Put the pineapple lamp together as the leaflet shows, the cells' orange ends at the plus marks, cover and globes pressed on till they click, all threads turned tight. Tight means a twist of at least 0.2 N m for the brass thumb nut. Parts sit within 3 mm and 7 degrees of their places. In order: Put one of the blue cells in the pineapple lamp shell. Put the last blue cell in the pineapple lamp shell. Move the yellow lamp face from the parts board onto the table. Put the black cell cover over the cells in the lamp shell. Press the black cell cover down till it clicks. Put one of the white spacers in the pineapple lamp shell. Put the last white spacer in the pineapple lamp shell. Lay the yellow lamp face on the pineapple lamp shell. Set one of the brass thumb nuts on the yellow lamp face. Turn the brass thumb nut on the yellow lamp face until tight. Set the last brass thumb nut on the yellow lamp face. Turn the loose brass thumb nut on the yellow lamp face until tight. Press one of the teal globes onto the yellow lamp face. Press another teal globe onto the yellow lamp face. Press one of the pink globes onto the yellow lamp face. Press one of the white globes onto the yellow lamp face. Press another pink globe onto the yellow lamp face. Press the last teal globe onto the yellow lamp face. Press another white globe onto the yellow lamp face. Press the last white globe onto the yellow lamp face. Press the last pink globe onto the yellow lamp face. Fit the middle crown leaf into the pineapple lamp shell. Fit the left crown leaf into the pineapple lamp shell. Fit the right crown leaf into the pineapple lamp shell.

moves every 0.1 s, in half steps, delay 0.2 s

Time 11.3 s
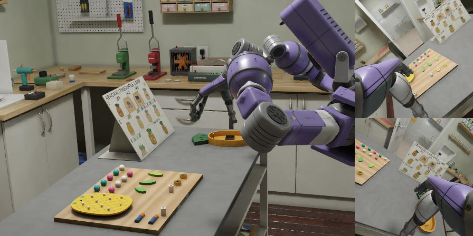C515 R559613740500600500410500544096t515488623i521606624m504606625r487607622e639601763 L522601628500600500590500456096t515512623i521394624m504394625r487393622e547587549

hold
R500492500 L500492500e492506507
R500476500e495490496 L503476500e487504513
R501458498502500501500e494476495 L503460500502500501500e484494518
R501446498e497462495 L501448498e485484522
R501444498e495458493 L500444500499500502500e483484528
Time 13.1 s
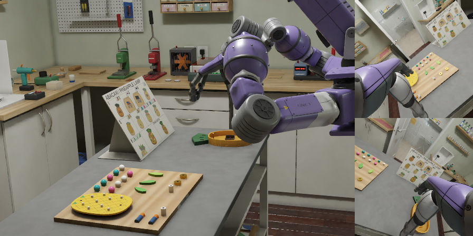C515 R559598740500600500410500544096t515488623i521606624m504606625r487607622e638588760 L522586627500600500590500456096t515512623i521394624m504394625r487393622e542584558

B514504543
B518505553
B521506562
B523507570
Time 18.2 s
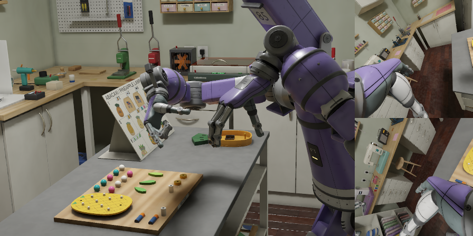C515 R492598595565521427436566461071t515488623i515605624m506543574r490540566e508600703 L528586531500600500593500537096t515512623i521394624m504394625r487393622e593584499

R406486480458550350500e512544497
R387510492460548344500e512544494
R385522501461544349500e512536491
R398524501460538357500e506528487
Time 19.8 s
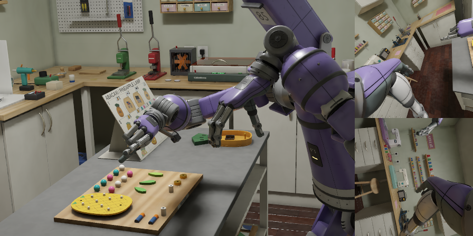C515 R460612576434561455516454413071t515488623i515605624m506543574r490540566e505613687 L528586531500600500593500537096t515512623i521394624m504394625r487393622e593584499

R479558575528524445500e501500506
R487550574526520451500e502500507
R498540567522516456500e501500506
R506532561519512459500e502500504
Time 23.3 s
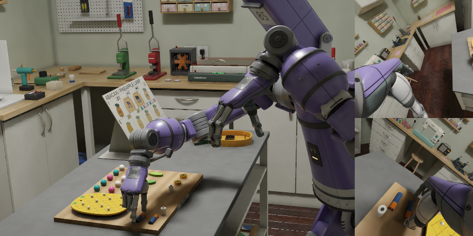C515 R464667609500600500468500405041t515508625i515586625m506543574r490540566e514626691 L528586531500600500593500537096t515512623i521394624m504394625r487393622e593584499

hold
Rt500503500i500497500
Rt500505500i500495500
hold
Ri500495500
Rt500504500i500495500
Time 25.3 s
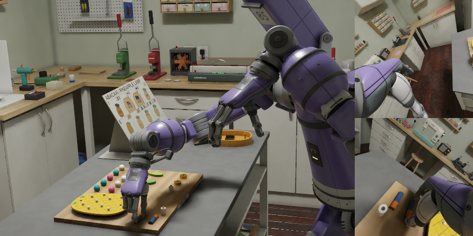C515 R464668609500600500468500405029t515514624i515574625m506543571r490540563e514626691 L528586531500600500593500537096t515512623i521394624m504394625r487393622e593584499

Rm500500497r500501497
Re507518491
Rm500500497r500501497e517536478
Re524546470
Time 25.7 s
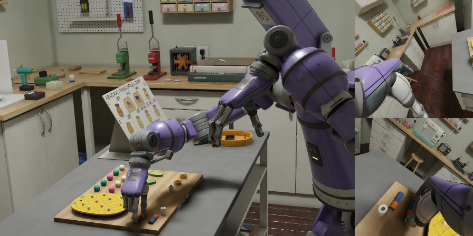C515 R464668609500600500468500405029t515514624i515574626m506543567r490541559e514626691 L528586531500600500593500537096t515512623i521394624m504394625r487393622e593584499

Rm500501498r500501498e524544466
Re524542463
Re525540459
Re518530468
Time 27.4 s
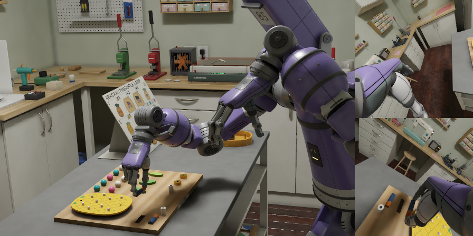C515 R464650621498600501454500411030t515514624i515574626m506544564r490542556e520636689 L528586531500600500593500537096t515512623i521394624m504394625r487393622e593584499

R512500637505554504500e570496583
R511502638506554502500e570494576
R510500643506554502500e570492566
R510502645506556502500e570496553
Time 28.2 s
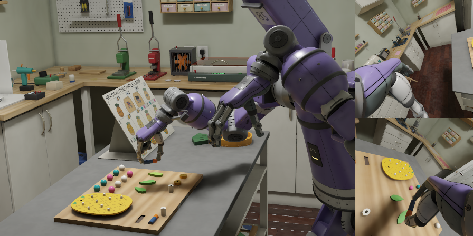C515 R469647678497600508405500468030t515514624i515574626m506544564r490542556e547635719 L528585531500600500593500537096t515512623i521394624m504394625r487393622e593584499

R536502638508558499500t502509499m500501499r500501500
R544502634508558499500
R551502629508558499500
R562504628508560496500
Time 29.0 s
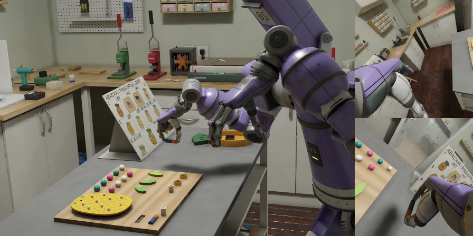C515 R488647732508599515412500547030t516514624i515574626m506545563r490543556e569638722 L528586531500600500593500537096t515512623i521394624m504394625r487393622e593584499

R594504607505556494500
R599504606503556492500
R598504605503554492500
R599504606503556492500e527486511
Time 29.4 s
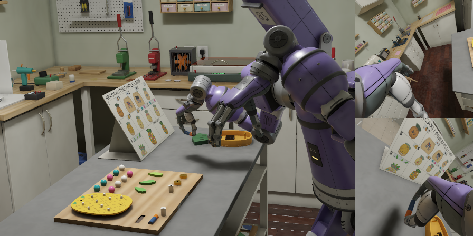C515 R506647755516598514437500578030t516514624i515574626m506545563r490543556e577639721 L528586531500600500593500537096t515512623i521394624m504394625r487393622e593584499

R598504605503556492500
R598504605503556492500
R598508602502552491500
R588518595501548493500t499509499
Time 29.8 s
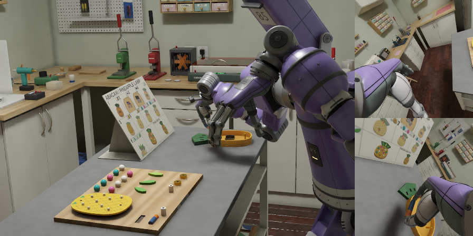C515 R526647776524597507471500596030t516514624i515574626m506545563r490543556e582636723 L528586531500600500593500537096t515512623i521394624m504394625r487393622e593584499

R578530585502544494500
R562550564502534494500
R545564546501524496500
R524566524
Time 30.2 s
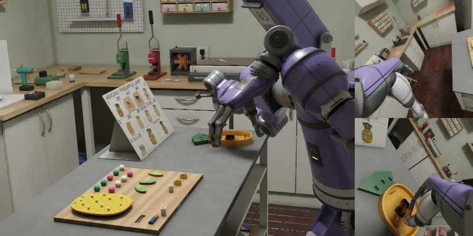C515 R542649793529596499502501600030t515514624i515574626m506545563r490543556e581633726 L528586531500600500593500537096t515512623i521394624m504394625r487393622e593584499

R509556507
R503536500501500498500
R501516498
hold
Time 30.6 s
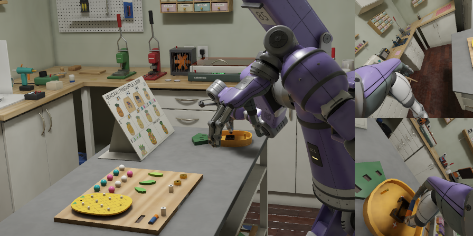C515 R550661801530595495516500599030t515514624i515574626m506545563r490543556e581634725 L528586531500600500593500537096t515512623i521394624m504394625r487393622e593584499

hold
hold
R500506500
R503510500
R503512500e507498501
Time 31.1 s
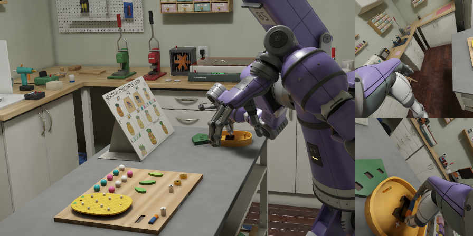C515 R550663800530595495517500599030t515514624i515574626m506545563r490543556e581635724 L528586531500600500593500537096t515512623i521394624m504394625r487393622e593584499

R500510500
R500506500
R500504500
hold
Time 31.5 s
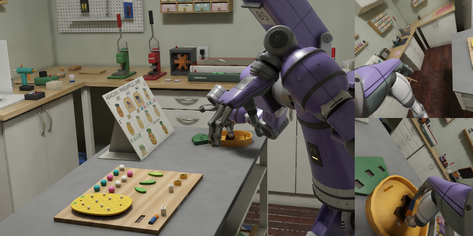C515 R550665800531595495517500599030t515514624i515574626m506545563r490543556e582635724 L528586531500600500593500537096t515512623i521394624m504394625r487393622e593583499

R500502503
R500504503
R499508502
R500508500
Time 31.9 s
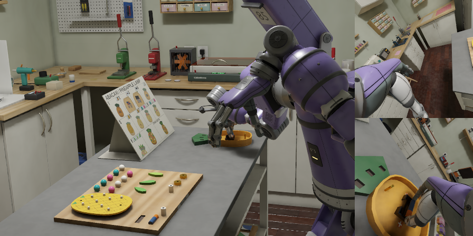C515 R550666800530595495517500599030t515514624i515574626m506545563r490543556e582635724 L528586531500600500593500537096t515512623i521394624m504394625r487393622e593584499

hold
hold
Rt501505500i500495499
Rt500501500i500499500
R501504498t500499500i500501500
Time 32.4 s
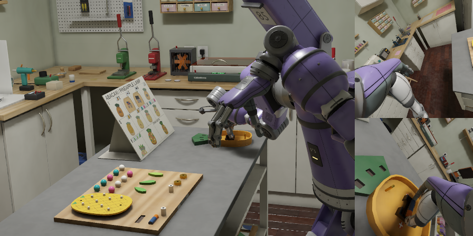C515 R550667801530595495516500599030t514514624i515574626m506545563r490543556e582635724 L528586531500600500593500537096t515512623i521394624m504394625r487393622e593584499

Rt500498500i500502500
Rt500498500i500502500
Rt500497500i500502500
Rt501495500i501507500m500499504r500499503
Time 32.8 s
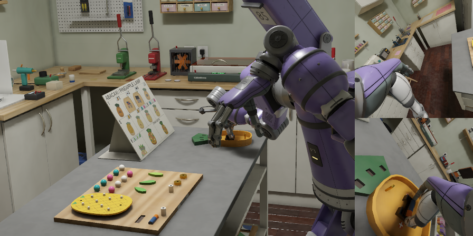C515 R550667801530595495516500599032t514513624i515576626m506545563r490543556e582635724 L528586531500600500593500537096t515512623i521394624m504394625r487393622e593584499

Ri500507500m500499506r500498506
Ri500505500m500500506r500497507
Rt501501500i500501500m500500506r500498506
Rt500504500i500499500m500499505
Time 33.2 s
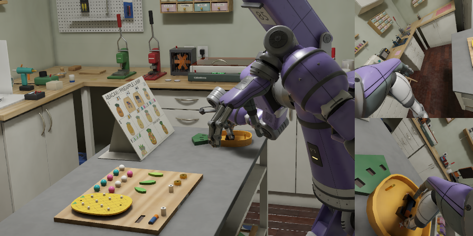C515 R550668801530595495517500599040t514508624i515582626m506544566r490542559e582635724 L528586531500600500593500537096t515512623i521394624m504394625r487393622e593584499

Rt500504500m500499504r500500502
Ri500499500
Rr500500501
Rt500503500
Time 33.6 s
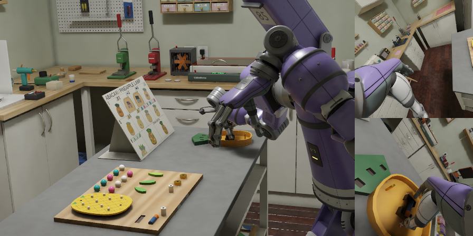C515 R550667801530595495517500599038t515510624i515582626m506543574r490540565e582635724 L528586531500600500593500537096t515512623i521394624m504394625r487393622e593584499

R500492500
R500474500
R499460502
R499454502t501500500
R500464500t500499500
R500480500
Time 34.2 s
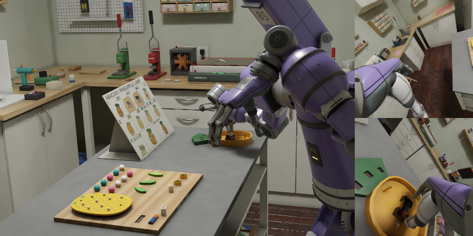C515 R550663801530595495517500599035t515512624i515582626m506543574r490540566e582634725 L528586531500600500593500537096t515512623i521394624m504394625r487393622e593584499

R500494500
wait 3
Rt500495501i500506501
Rt500487501i500514500
Rt500481499i500519498
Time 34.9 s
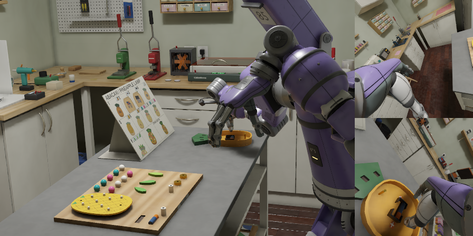C515 R550658801530595495517500599036t515512624i515582626m506543574r490540566e582633726 L528586531500600500593500537096t515512623i521394624m504394625r487393622e593584499

Rt500482498i500516498
hold
hold
hold
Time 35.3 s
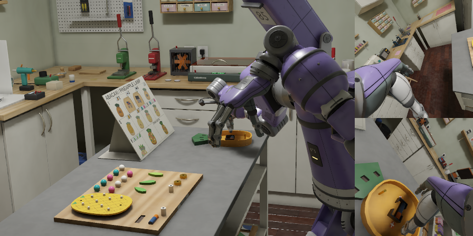C515 R550658801530595495517500599065t515493624i515602624m506543574r490540566e582633726 L528586531500600500593500537096t515512623i521394624m504394625r487393622e593584499

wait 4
R500486500t500508502i500491502
R498472499500498500500t500513502i500485502
R488472486500496500500t500515500i500484496
R475484470499492502500t500511496i500488491
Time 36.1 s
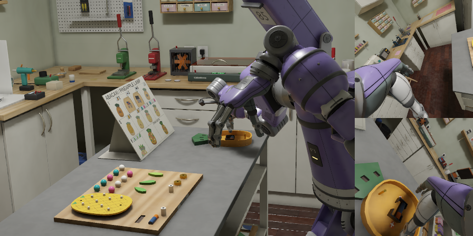C515 R550657801530595495517500599068t515490623i515603624m506543574r490540566e582632726 L528586531500600500593500537096t515512623i521394624m504394625r487393622e593584499

R454494446499488502500t500509491i501490484
R435496424499482502500t501511484i501490487
R422498408499478502500t501509486i501490492
R414500399499476502500t501511491i501490498e485520483
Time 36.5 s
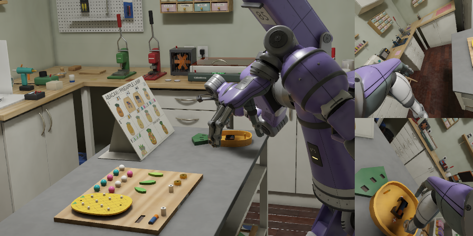C515 R545653795530595497511500599040t515507621i515582615m506543574r490540566e581633726 L528586531500600500593500537096t515512623i521394624m504394625r487393622e593584499

R412500398500476503500t501511497i501495500
R412500398499476504500t501506499i501495500
R412498402498476503500t500501500e487476523
R410498401498476503500t500499500i500498500e497432559
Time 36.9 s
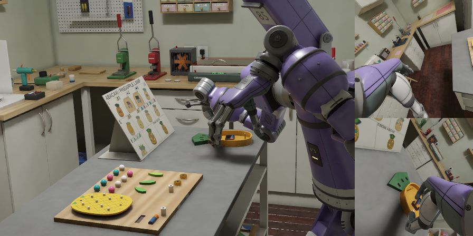C515 R528653775529596502494499600020t517521607i517570608m506543574r490540566e578638722 L528586531500600500593500537096t515512623i521394624m504394625r487393622e593583499

R416502400498476503500t500501500e485416564
R416502396496476502500e457432545
R415500392496476502500t500502499i501497499m500500499r500500499e434434535
R417500389498474503500t500502500i500499500m500500501r500501500e426424533
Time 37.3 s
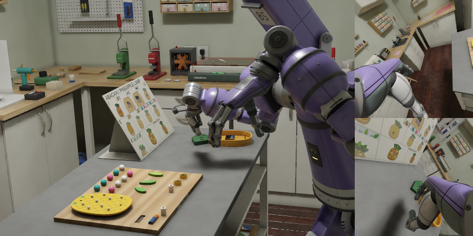C515 R512653758526596507480499598017t517523607i517567608m506543574r490540566e575629730 L528586531500600500593500537096t515512623i521394624m504394625r487393622e593584499

R427500386496474505500t500502500i500499500m500500501e421430519
R432500380495474503500i499501500r500500501e412442505
R443498389495476503500
R454500400498480503500i500501500
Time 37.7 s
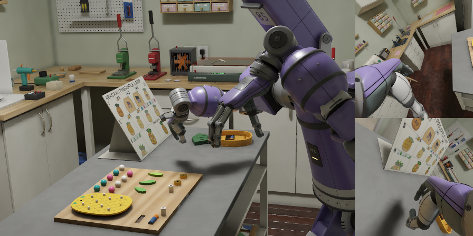C515 R494653733523597511460499592014t517526606i518566608m506543574r490541566e561614736 L528586531500600500593500537096t515512623i521394624m504394625r487393622e593584499

R462500409498482503500
R470500418496484502500e442486480
R476500420496484502500e456532468
R478500419496484502500e457542464
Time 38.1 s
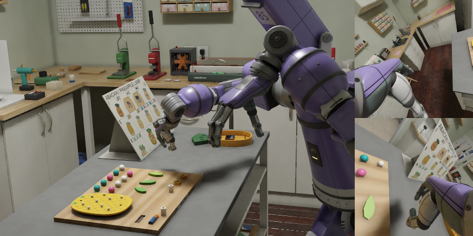C515 R484653712520597513447499585013t517527606i517567608m506543575r490540566e544604734 L528586531500600500593500537096t515512623i521394624m504394625r487393622e593583499

R479498410498482503500e446512462
R484500404499480502500e437488463
R488498396498480503500e434476458
R493500390496480502500e432476451
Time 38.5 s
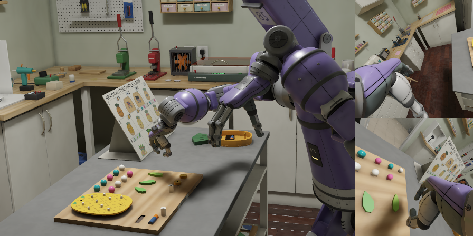C515 R479653695517598514437500578013t517527606i517567608m506543575r490540566e534610727 L528586531500600500593500537096t515512623i521394624m504394625r487393622e593584499

R494500385496480502500e429476441
R495500377497478500500e426480429
R496498372497476500500e430484417
R500498365496474502500e435488408
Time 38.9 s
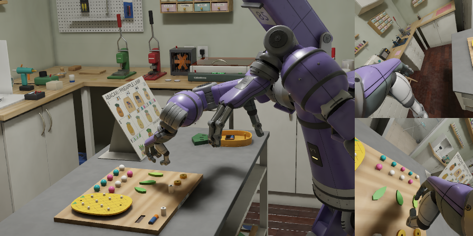C515 R477653676514598515428500569013t517527606i517567608m506543575r490540566e520605717 L528586531500600500593500537096t515512623i521394624m504394625r487393622e593584499

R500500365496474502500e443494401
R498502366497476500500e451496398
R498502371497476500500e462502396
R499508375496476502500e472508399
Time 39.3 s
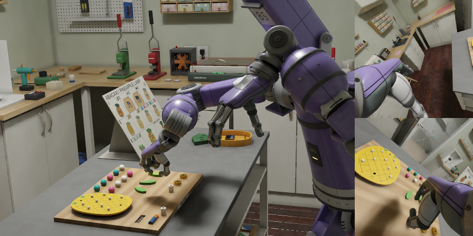C515 R476653646510598515416500554013t517527606i517567608m506543575r490540566e506603699 L528586531500600500593500537096t515512623i521394624m504394625r487393622e593584499

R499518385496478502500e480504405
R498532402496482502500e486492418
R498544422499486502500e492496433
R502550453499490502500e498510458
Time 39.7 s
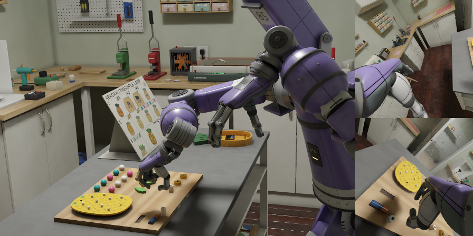C515 R475655620507599515408500540013t517527606i517567608m506543575r490540566e500603678 L528586531500600500593500537096t515512623i521394624m504394625r487393622e593584499

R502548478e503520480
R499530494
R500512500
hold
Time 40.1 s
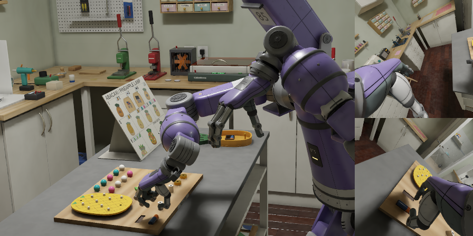C515 R475664608505599516406500533013t517527606i517567608m506543575r490540566e499605667 L528586531500600500593500537096t515512623i521394624m504394625r487393622e593584499

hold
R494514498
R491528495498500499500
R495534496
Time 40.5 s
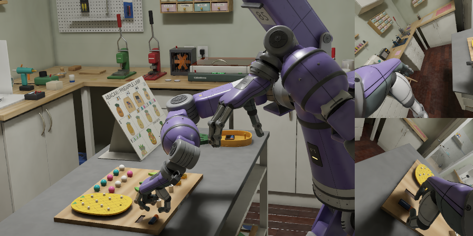C515 R475666608505599515406500533013t517527606i517567608m506543575r490540566e499605667 L528586531500600500593500537096t515512623i521394624m504394625r487393622e593584499

R498532499
R500520500
R500508500
hold
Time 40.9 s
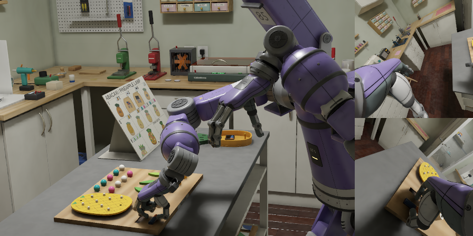C515 R474672608506599514406501533013t517527606i517567608m506543575r490540566e500608666 L528586531500600500593500537096t515512623i521394624m504394625r487393622e593584499

hold
Rt500505500i500496501
hold
Ri500496501
Ri500495500
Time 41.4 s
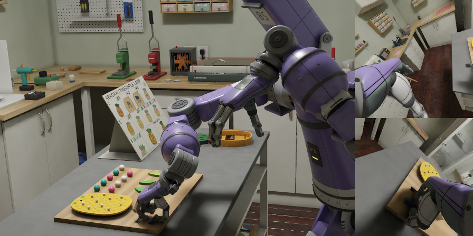C515 R474673608505599514406500533012t517528606i517566607m506543575r490540566e500609666 L528586531500600500593500537096t515512623i521394624m504394625r487393622e593584499

Rt500501500
Rt500497500i500500501
Rt500499499i500499499m500500499r500500499
Rt501503499i501497499m500500497r500500497
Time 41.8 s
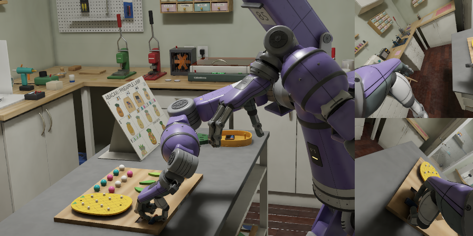C515 R474673608505599514406500533005t517532607i518560607m506543575r490540566e500609666 L528586531500600500593500537096t515512623i521394624m504394625r487393622e593584499

Rt501504499
Rm500500497r500500497
Rt500503499i500498500m500500497r500500497
Ri500498500m500500497r500500497
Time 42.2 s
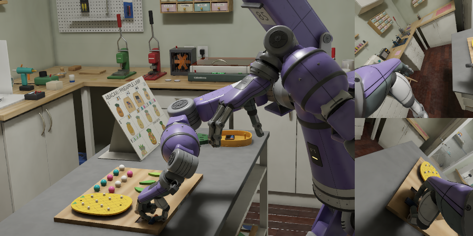C515 R474673608505599514406500533003t518532606i519558606m506543572r490540564e500609666 L528586531500600500593500537096t515512623i521394624m504394625r487393622e593584499

Rt500503499i500497500m500500497r500500497
Rm500500497r500501497
Ri500497499m500500497
hold
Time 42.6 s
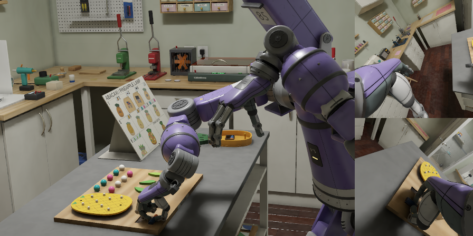C515 R474673607505599514406500533002t518533606i519558607m506544568r490540560e500609666 L528586531500600500593500537096t515512623i521394624m504394625r487393622e593584499

Rm500501498r500501499
R499492502
R499470504
R497450523500496500500
R495438558500490500500e494458569
